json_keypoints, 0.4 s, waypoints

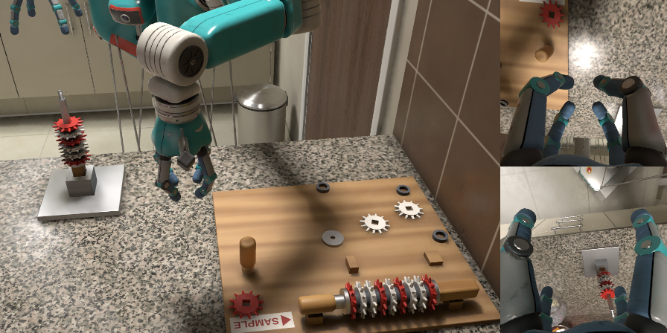R 349 60 1178, 0 0 -100, 0 100 0, 126, tips 0 -73 123, 72 0 123, 0 72 123, -72 0 123. L 433 614 1086, -1 0 -100, 98 19 -1, 36, tips 0 25 123, 24 0 123, 0 -24 123, -24 0 123. Base. Camera 801 1115 1568, -57 -57 -59, -70 71 0
{"right": {"points": [349.7, 60.2, 1298.1, 349.4, -12.7, 1178.1, 349.4, 133.4, 1178.2], "thumb": [0.0, -72.6, 123.2], "index": [72.4, 0.0, 123.3], "middle": [0.0, 72.4, 123.3], "ring": [-72.4, 0.0, 123.3]}, "left": {"points": [434.7, 613.5, 1205.8, 460.5, 618.9, 1085.5, 405.9, 608.3, 1086.2], "thumb": [0.0, 24.6, 123.4], "index": [24.1, 0.0, 123.2], "middle": [0.0, -24.4, 123.2], "ring": [-24.5, 0.0, 122.9]}, "base": [0.0, 0.0, 0.000]}

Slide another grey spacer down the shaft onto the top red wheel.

{"left": {"points": [333.9, 720.8, 1173.3, 359.4, 723.9, 1052.8, 304.6, 716.9, 1053.7], "thumb": [0.0, 24.5, 123.4], "index": [23.9, 0.0, 123.5], "middle": [0.0, -24.3, 123.3], "ring": [-24.4, 0.0, 123.0]}, "base": [0.1, 0.1, 0.000]}
